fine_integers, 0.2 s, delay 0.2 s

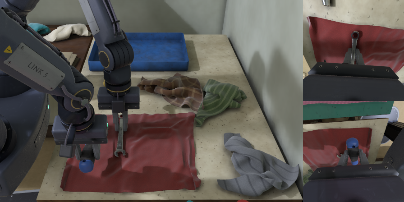R 308 -171 71, 2 20 -98, -100 9 -1, 33. L 389 -19 20, -1 -6 -100, 100 -9 0, 12. Base. Camera 398 -712 611, 9 80 -59, 99 -11 0
30789,-17133,7131,-20169,21969,1990,3269,38895,-1864,2009,22919,20835,-723,1222,0,0,0

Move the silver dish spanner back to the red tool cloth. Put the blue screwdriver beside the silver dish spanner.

30785,-17136,7149,-20155,21967,2006,2510,38974,-1872,1619,22789,20901,-822,802,0,1,0
